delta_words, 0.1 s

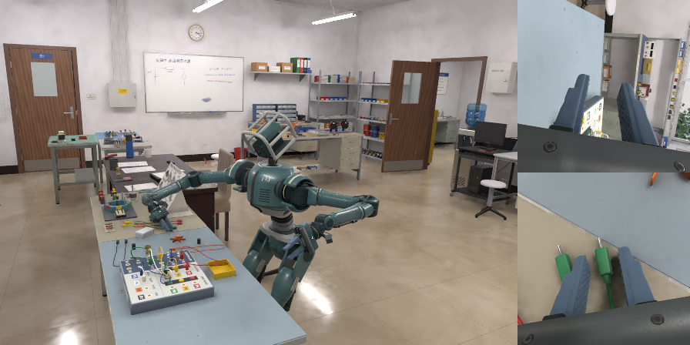R -489 830 2061, 65 71 -27, -38 -1 -93, 30. L 126 613 1313, -70 35 -62, -43 -90 -3, 30. Base. Camera 846, 1 23 97, 100 -2 0

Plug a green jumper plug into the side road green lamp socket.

R down 3 tipaway 0 close 29 L left 1 B500500500
